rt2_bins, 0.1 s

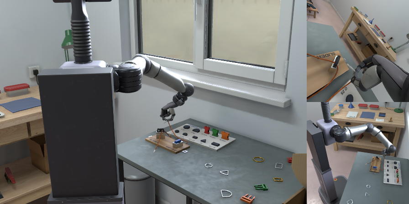R 465 -336 85, -12 7 -99, 51 86 0, 0, tips 15 32 91, 16 43 92, 5 38 53, -8 37 47. Base. Camera -1234 -214 742, 95 -3 -31, -4 -100 -2

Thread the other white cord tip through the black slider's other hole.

0 140 139 124 128 129 115 255 128 130 126 128 126 126 128 128 128 128 128 128 128 128 128
